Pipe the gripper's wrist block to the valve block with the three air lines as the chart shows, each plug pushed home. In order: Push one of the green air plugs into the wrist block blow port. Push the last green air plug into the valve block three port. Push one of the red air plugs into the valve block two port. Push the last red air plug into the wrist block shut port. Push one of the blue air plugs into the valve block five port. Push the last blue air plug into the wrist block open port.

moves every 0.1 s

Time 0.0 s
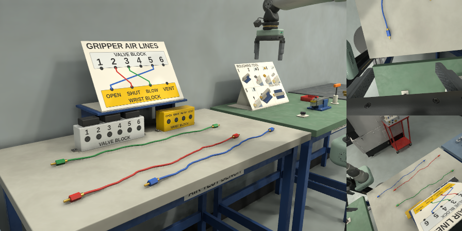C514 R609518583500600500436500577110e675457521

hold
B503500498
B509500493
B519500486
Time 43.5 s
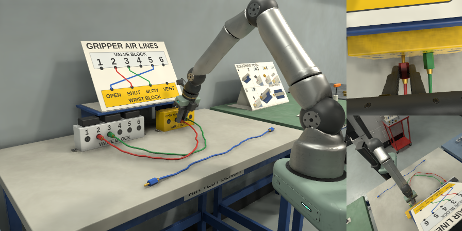C514 R509585566473591532576500565017e574475496

R495500507
R494500507
R495500507
R493500508
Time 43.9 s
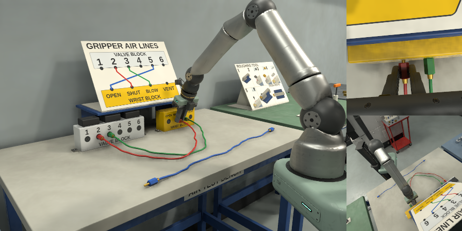C514 R508585567473591531576500565017e572476497

R494500508
hold
hold
R499500502
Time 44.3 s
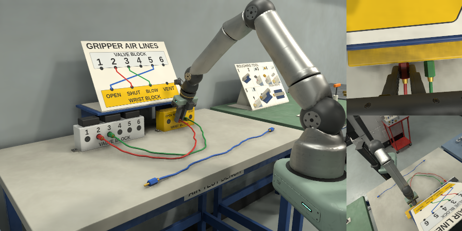C514 R507585568473591531576500565017e572477498

R501500500
R501500499
hold
hold
R501500499500500500519
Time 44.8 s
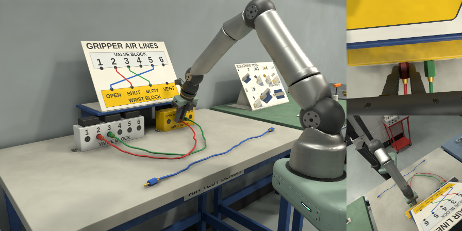C514 R507585568472591532576500565017e572476497

hold
hold
hold
R502495498
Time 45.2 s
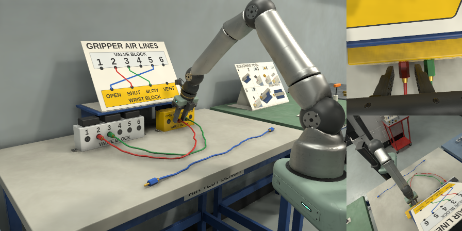C514 R508585568472591532576500565036e573476497

R506485493
R506479483500497500500
R503479470500491500500
R499482460500486499500
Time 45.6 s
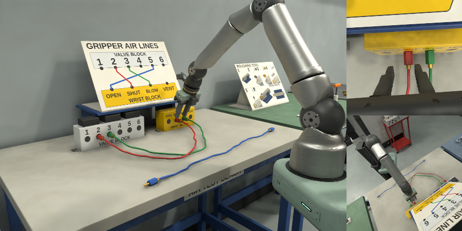C514 R509578560470591530572500570036e578470491

R496486454500483499500
R494491451500482500500e520488486
R493493450499482500500
R492494450499482500500
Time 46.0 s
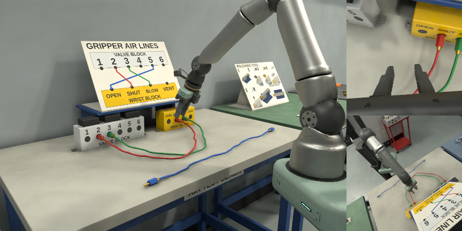C514 R507573539464591522551500586036e587464484

R490496449500482500500
R491498449500482500500
R491499450499482500500
R491500451499482500500
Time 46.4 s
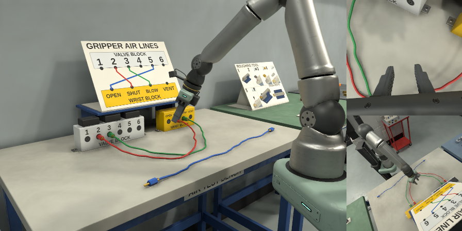C514 R503572516459591511525500597036e590462478

R490500449499482500500
R490501449500482500500
R491502450500482500500
R490502450499482500500
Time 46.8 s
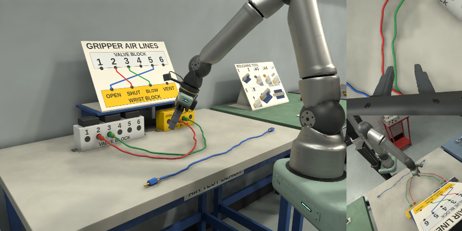C514 R499572494458591500498499600036e591460474

R490503450499482500500
R491504450500482500500
R491505450500482500500
R490506450499481500500
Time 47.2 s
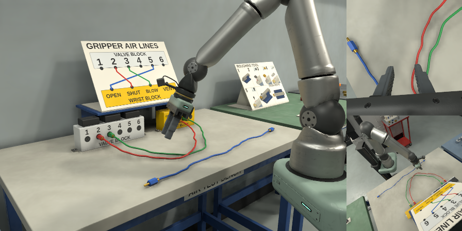C514 R495574471460591488470499595036e587461474

R490508450499482500500e484507510
R491509451500482501500
R491511451500482501500
R492514456499483500500
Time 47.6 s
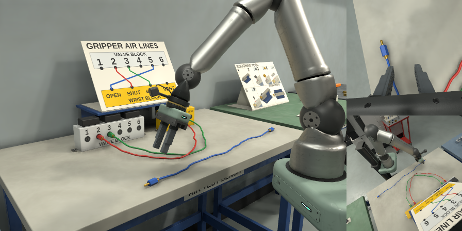C514 R491578449465591477445499583036e578465477

R493516462499485500500
R495517473500489500500
R497516483500493500500
R499512492500496500500
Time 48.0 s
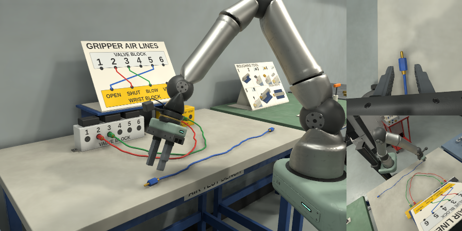C514 R489584437469591471431500573036e568470478

hold
hold
hold
hold
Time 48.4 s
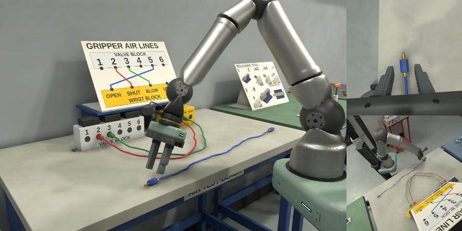C514 R489586436470591470430500571036e567470478

R498510498
R496520496500499500500
R496520496
R498513498
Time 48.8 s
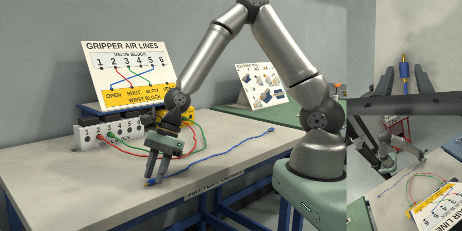C514 R488593434470591470429500570036e561473478

R499506499
hold
hold
hold
R500500500500500500464
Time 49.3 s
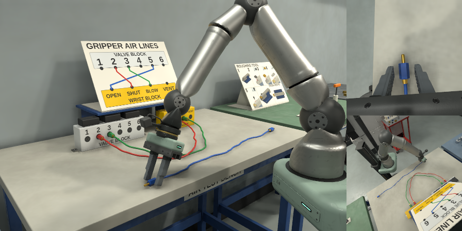C514 R488594434470591470429500570036e560474478

hold
hold
hold
R500495501500502500500
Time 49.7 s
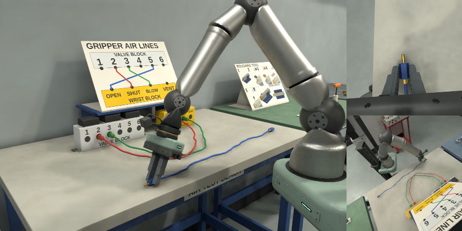C514 R488594434470591470429500570017e560474478

R499485503500504500500
R498477508500508500500
R496475515500513500500
R496478519500515500500
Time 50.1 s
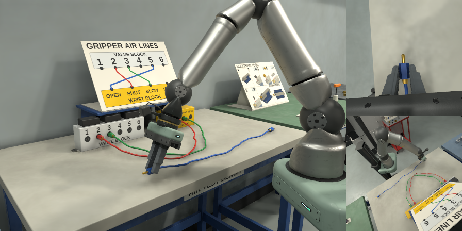C514 R487586438467591474439500579017e567469475

R496483519500513500500
R497489515500509500500
hold
R499499501500501500500
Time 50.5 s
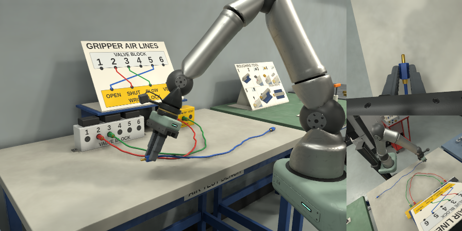C514 R485581444463591479450500587017e571466472

hold
hold
hold
R498496510500506500500
